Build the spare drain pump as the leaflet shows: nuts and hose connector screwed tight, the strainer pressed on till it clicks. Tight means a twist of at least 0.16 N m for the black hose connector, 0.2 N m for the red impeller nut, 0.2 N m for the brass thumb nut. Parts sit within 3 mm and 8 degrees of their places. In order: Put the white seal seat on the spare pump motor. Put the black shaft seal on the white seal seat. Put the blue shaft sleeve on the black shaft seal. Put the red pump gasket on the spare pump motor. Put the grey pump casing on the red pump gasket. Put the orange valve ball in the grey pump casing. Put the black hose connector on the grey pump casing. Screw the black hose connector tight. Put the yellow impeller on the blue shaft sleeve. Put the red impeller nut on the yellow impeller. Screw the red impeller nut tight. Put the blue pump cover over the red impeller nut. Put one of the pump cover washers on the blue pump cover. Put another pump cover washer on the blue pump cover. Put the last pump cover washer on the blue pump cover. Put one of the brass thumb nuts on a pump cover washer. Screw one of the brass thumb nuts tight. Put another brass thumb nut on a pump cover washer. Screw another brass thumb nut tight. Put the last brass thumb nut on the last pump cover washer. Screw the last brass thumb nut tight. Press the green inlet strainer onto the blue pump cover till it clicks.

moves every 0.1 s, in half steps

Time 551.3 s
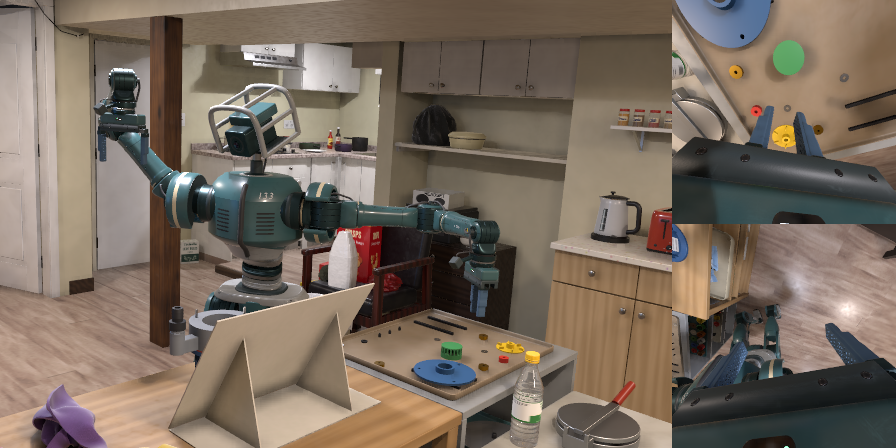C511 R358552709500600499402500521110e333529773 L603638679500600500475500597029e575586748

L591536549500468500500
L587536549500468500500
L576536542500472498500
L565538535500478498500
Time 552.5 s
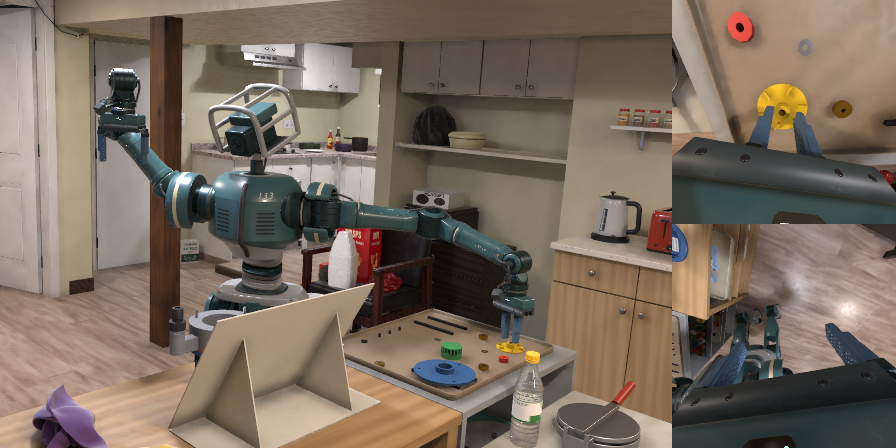C511 R358552709500600499402500521110e333529773 L628659693500600500450500586029e575589744

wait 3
L500502500
L502504499500498500500
L503506497
L502510499
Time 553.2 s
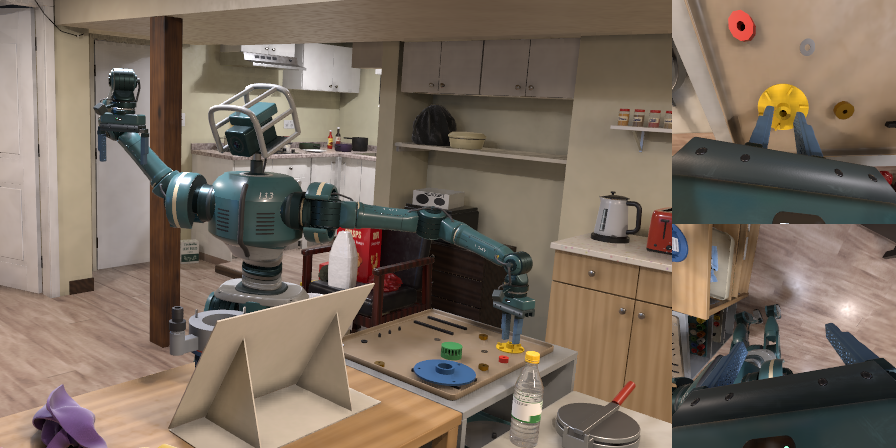C511 R358552709500600499402500521110e333529773 L629660692500600500449500586029e575589743

L500512500
L500510500
L500510498
L500510498
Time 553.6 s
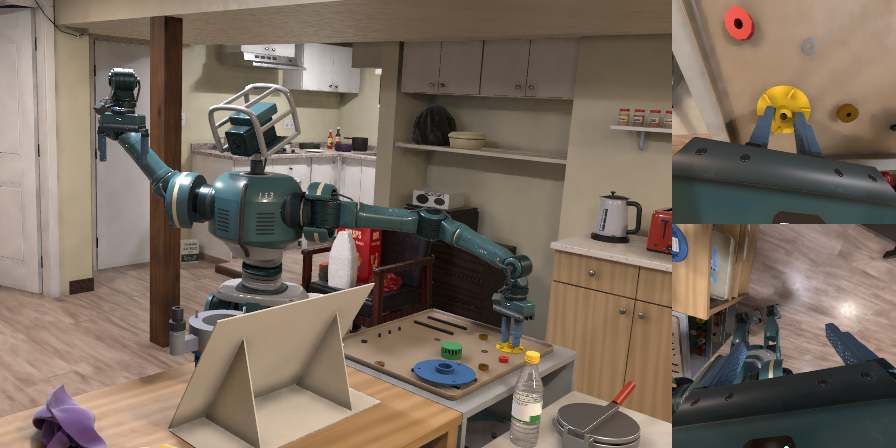C511 R358552709500600499402500521110e333529773 L629662692500600500449500586029e575589742

L500512500
L500510500
L500510500
L500500500
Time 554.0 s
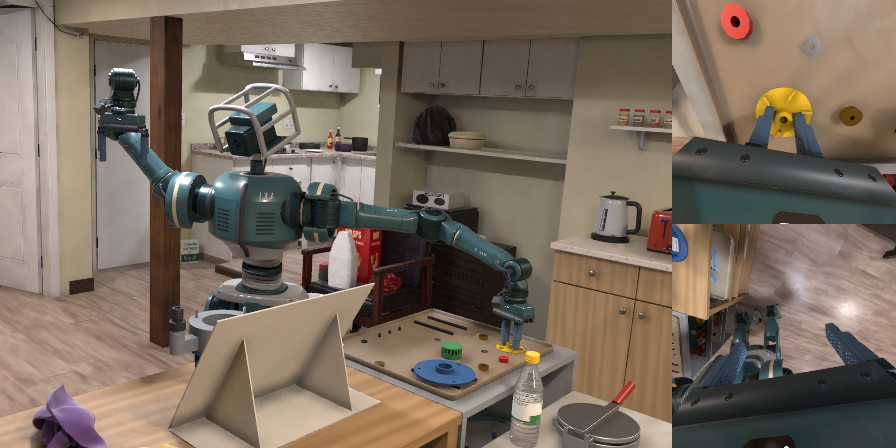C511 R358552709500600499402500521110e333529773 L629664692501600500449500586029e575589741

hold
hold
hold
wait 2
L500500500500500500487
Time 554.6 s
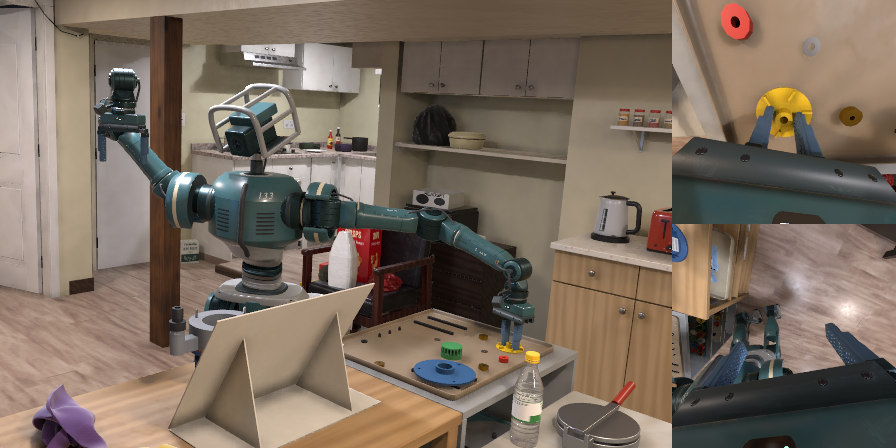C511 R358552709500600499402500521110e333529773 L629664692500600500449500586029e575589741

hold
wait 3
L500500500500500500493
L498500500500500500504
hold
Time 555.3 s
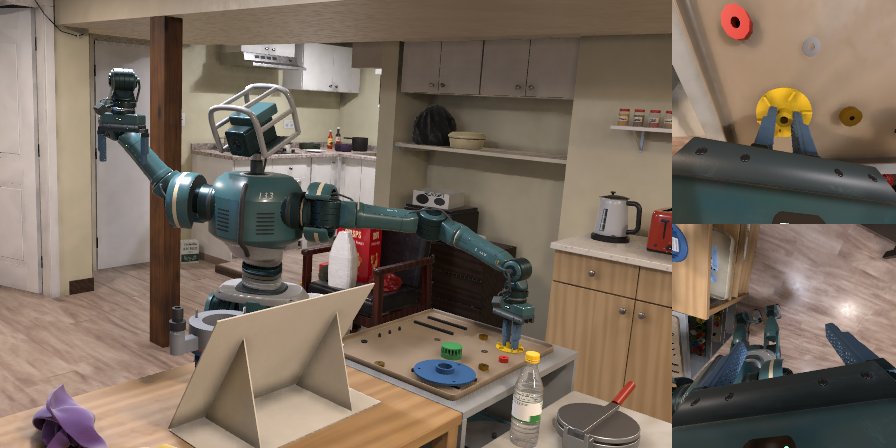C511 R358552709500600499402500521110e333529773 L629664692500600500449500586021e575589741

L500500500
hold
hold
L493478496
L484454492
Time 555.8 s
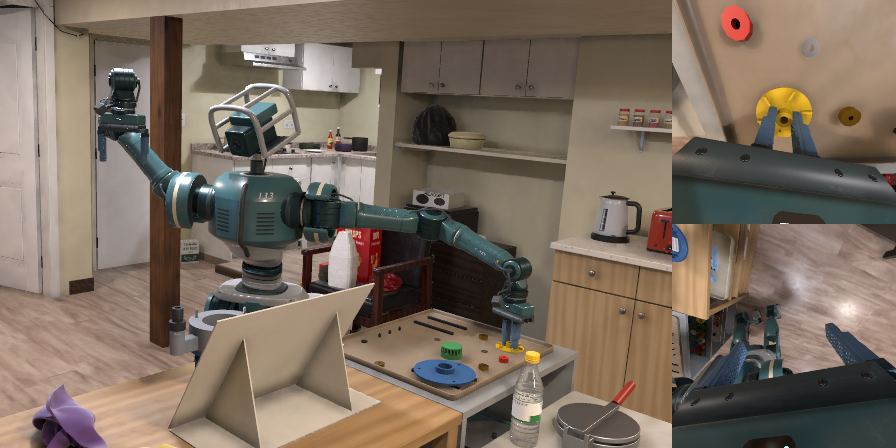C511 R358552709500600499402500521110e333529773 L628662692500600500449500586021e575589742

L459438484500502500500
L435436473500504500500
L416446465500506500500
L404460462500506502500e500498518
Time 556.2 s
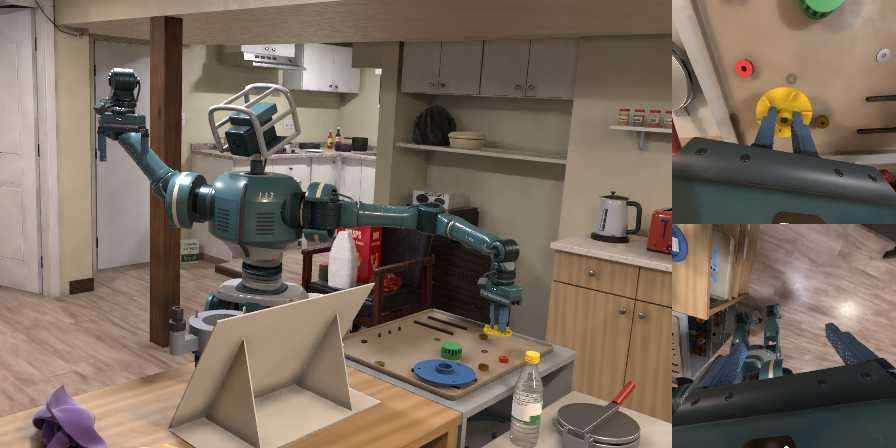C511 R358552709500600499402500521110e333529773 L616649687501600500451501587021e575586750

L401470459500506502500e500502508
L399474458500506502500e500502498
L397478458501506502500e501502488
L397478458501506502500
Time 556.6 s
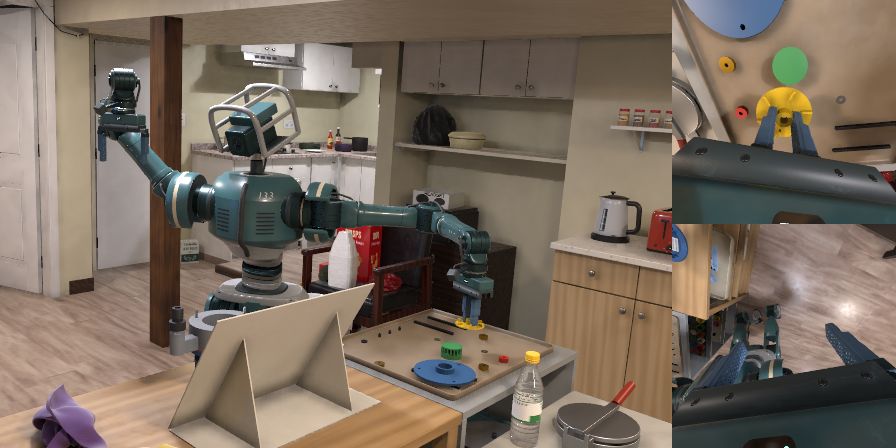C511 R358552709500600499402500521110e333529773 L594643678501600500455500589021e575587750

L397480458500506502500
L398478456500506502500
L399478458500506502500
L399478458500506502500
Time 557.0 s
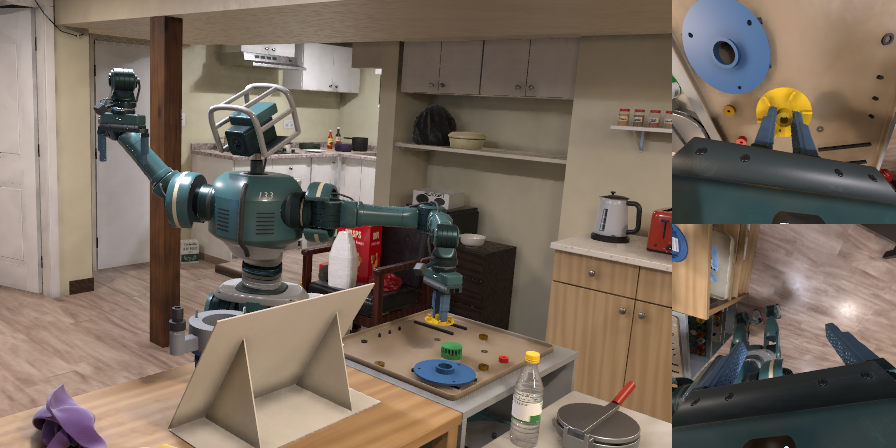C511 R358552709500600499402500521110e333529773 L573639668500600500459500591021e575586743

L399478458500506500500
L399478458502506500500
L399480458501508502500
L400478456500508502500
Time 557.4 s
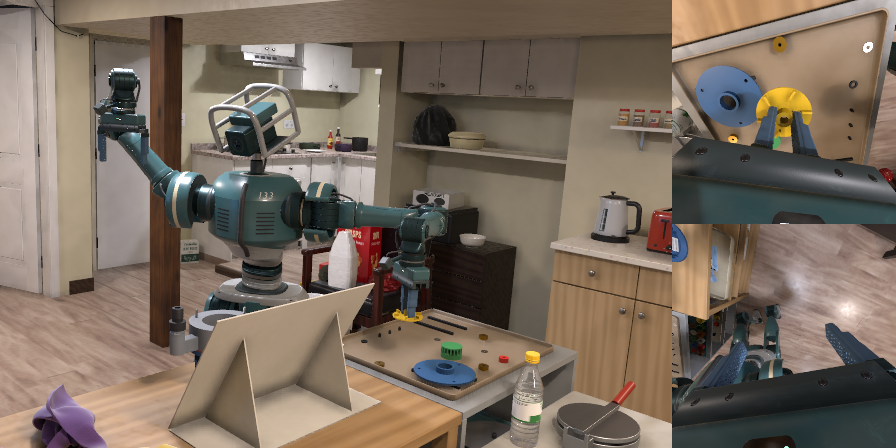C511 R358552709500600499402500521110e333529773 L551634659500600500464500593021e574585730

L402478457500506500500
L399478458500506500500
L399478458500506502500
Re502500500 L399478458500506502500e463486419
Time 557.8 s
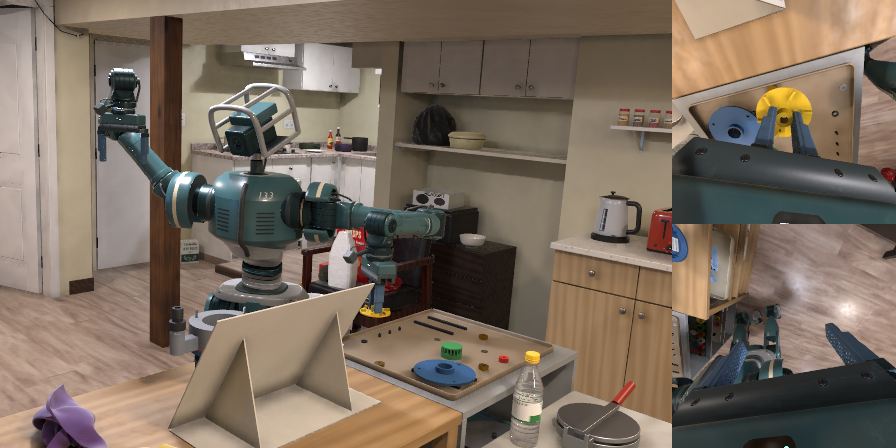C511 R358552709500600499402500521110e333529773 L529629650500600500468500595021e569584712

L399478458500506500500
L402476457498506500500
L399478458500506502500
L400478456500506502500
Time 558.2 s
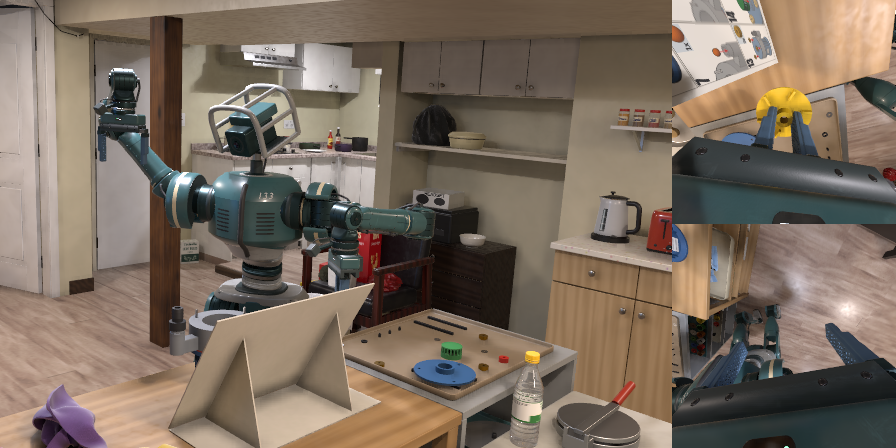C511 R358552709500600499402500521110e333529773 L508624641500600500472500596021e558581695

L400478456500506500500
L399478458500506500500
L401478459498506500500
L400478456498506501500
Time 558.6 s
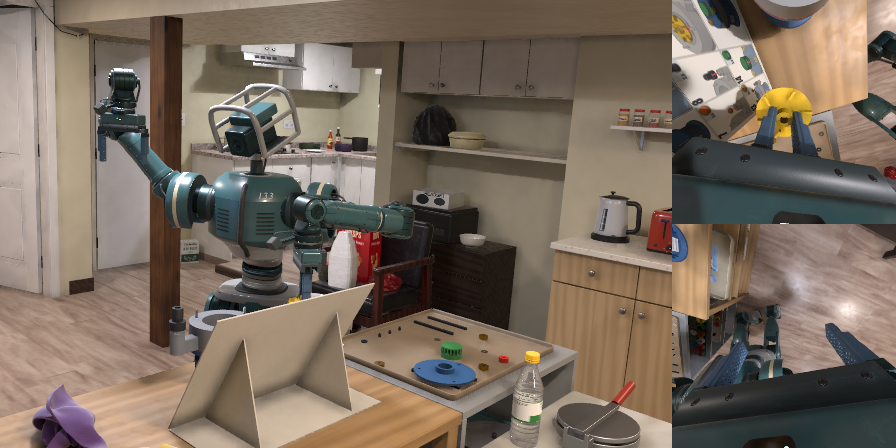C511 R358552709500600499402500521110e333529773 L486620631500600501477499597021e541578679

L400478456500506502500
L399478458500506500500e402476457
L399478458498506500500
L402480457498506501500
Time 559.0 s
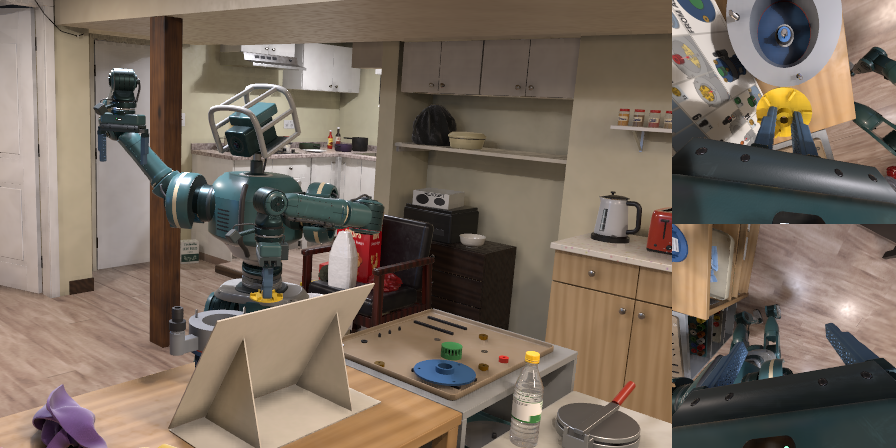C511 R358552709500600499402500521110e333529773 L464615622500600501481499598021e520573670

L405486458498508501500
L415494462
L435506471498504500500
L458520479
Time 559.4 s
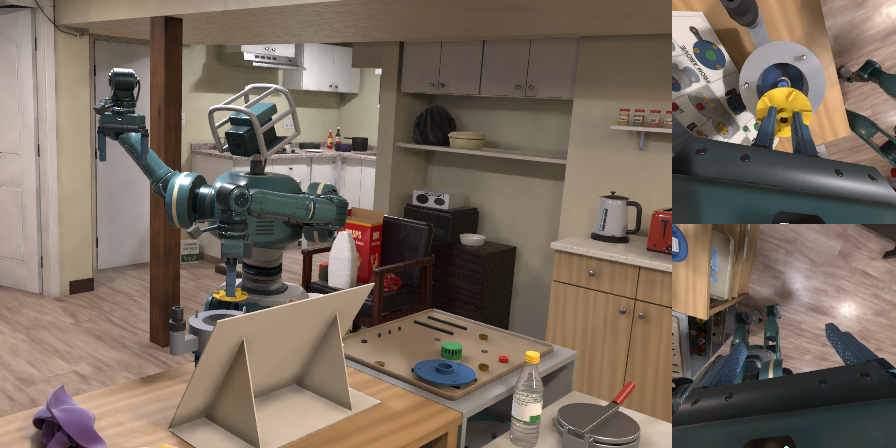C511 R358552709500600499402500521110e333529773 L446613615500600500485500599021e498572667

L480532489
L495538497
L502534500
L502524500
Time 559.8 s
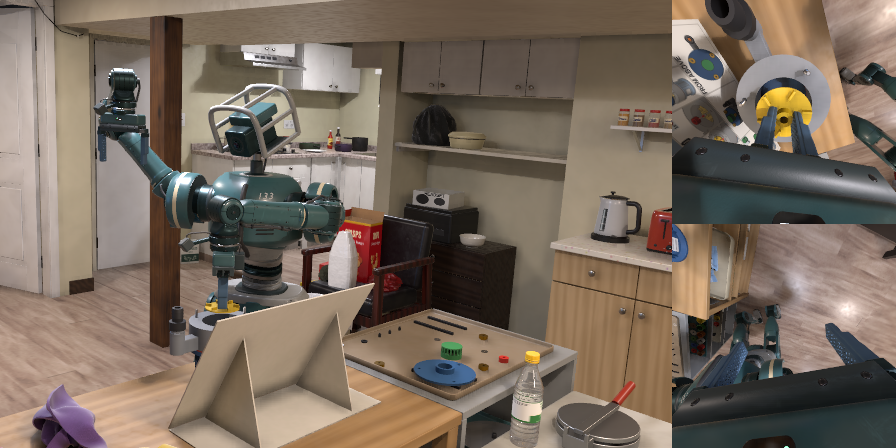C511 R358552709500600499402500521110e333529773 L443620613500600500485500599021e496575666

L500518500
L500514498
L500508500
L502504500
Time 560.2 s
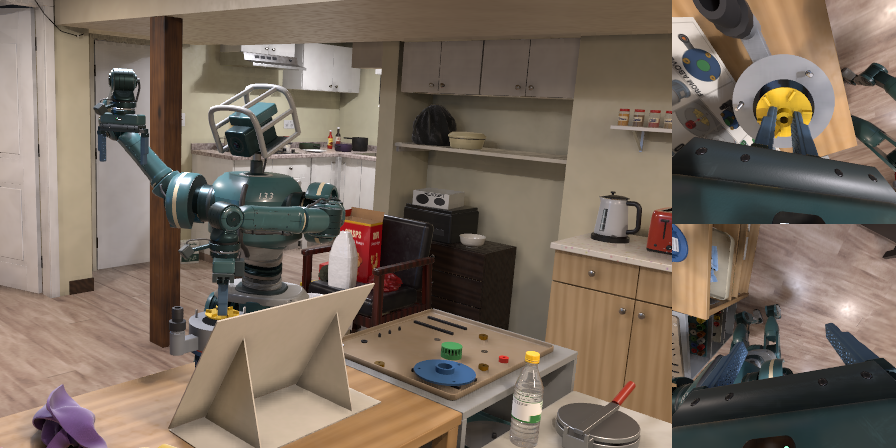C511 R358552709500600499402500521110e333529773 L443624613500600500485500599021e496577666

hold
L500500500
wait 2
L500500500
L500504498
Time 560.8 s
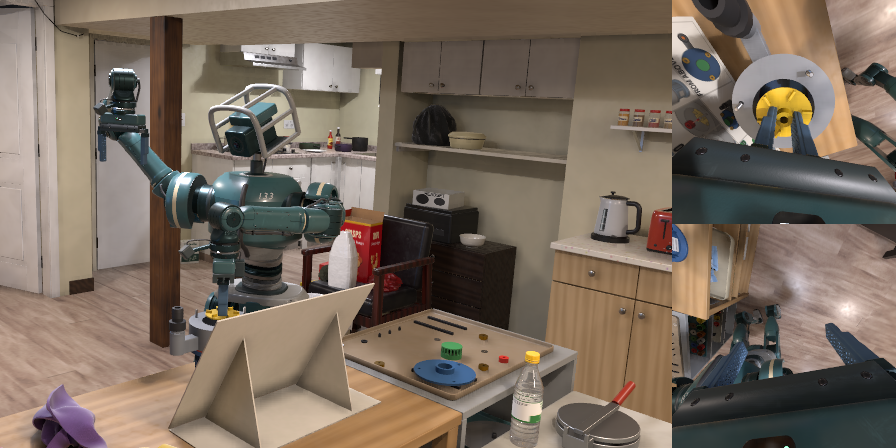C511 R358552709500600499402500521110e333529773 L444624613500600500485500599021e496577666

L502508499
L502510500
L500510500
L500512500
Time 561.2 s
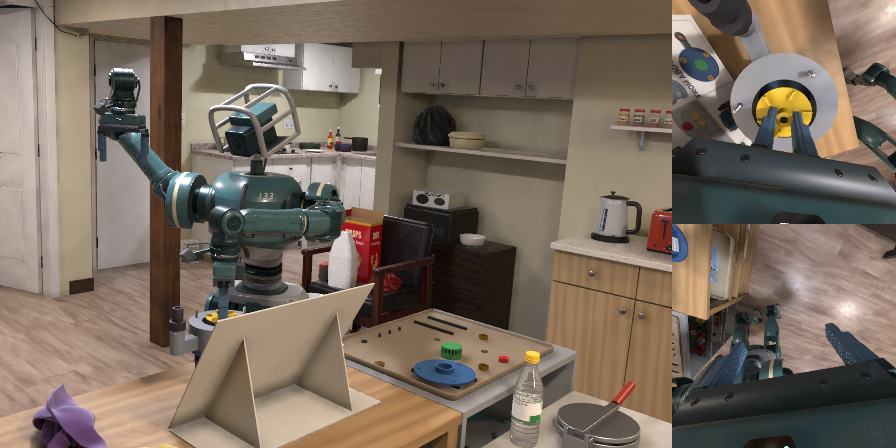C511 R358552709500600499402500521110e333529773 L444626613500600500485500599021e497578666

L500512500
L500510500
L500510500
L500510500
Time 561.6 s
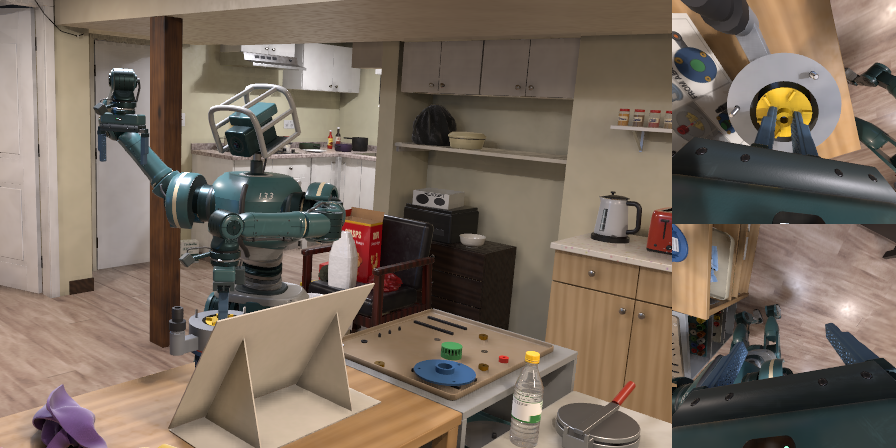C511 R358552709500600499402500521110e333529773 L444628613500600500485500599021e497579666

L500510500
L500512500
L500512500
L500512500
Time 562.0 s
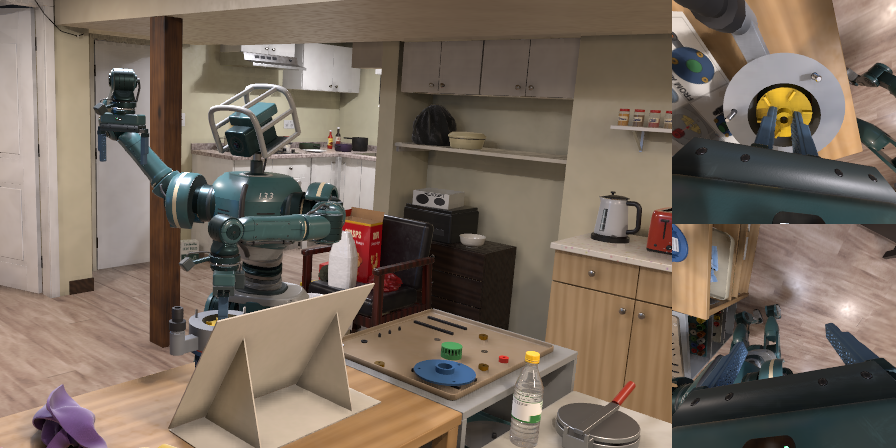C511 R358552709500600499402500521110e333529773 L444631613500600500485500599021e497580666

L500510500
L500510500
L500510500
L500510500
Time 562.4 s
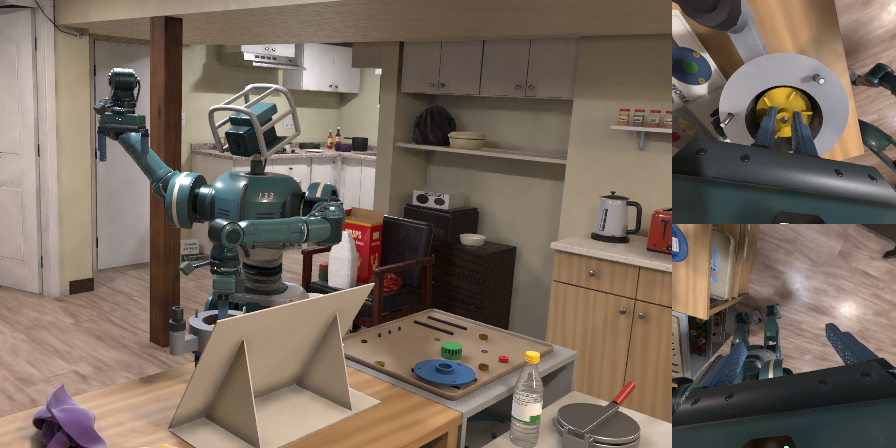C511 R358552709500600499402500521110e333529773 L444633613500600500485500599021e497581666

L500508500
hold
hold
hold
L500500500500500500514
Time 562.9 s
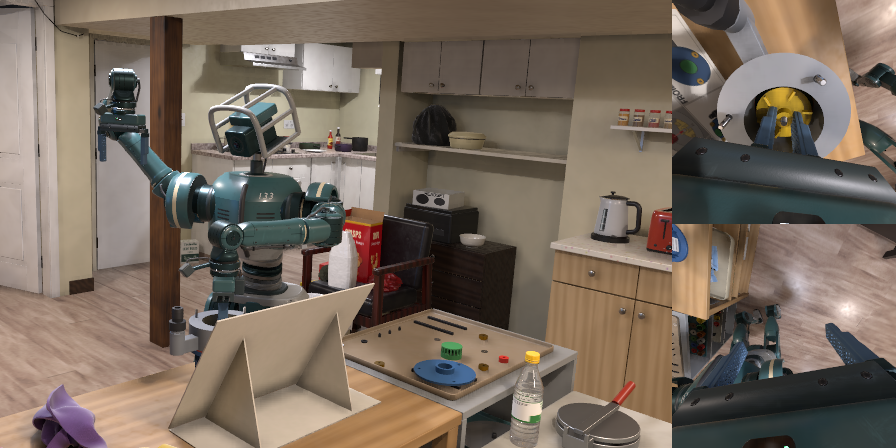C511 R358552709500600499402500521110e333529773 L444634613500600500485500599021e497582666

L500500500500500500508
hold
hold
L500488500
L502464500
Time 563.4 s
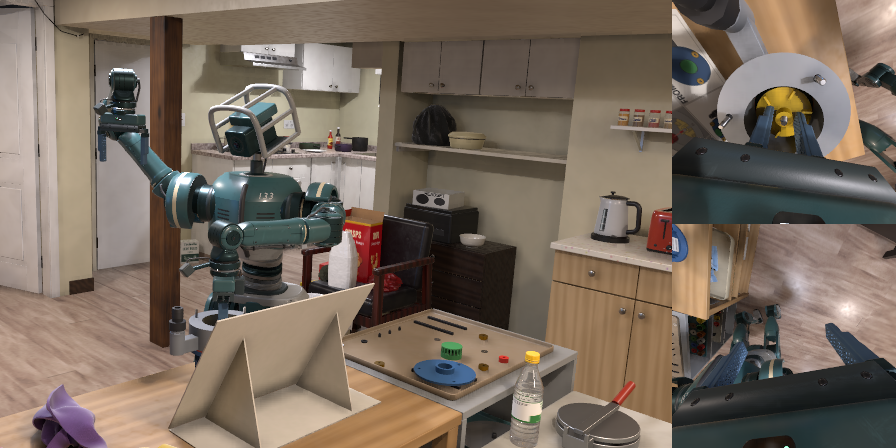C511 R358552709500600499402500521110e333529773 L444633613500600500485500599029e497582666

L515438506
L533420515
L555426526502494500500
L572448534502484500500
